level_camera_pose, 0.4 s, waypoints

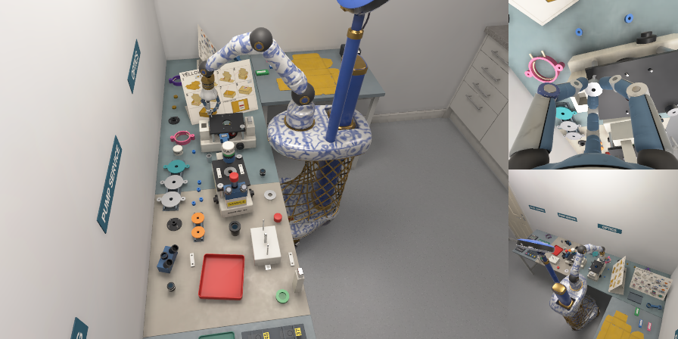R -231 1108 1403, -2 100 1, 82 2 -57, 20, tips 0 -17 146, 16 9 145, -16 9 146. Base. Camera 2093, 0 75 66, 100 0 0
R442777601498600501582502443020t500500500i500500500m500500500 B500500500

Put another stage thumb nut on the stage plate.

R442782601498600500582502443005t500521488i473486482m527484481
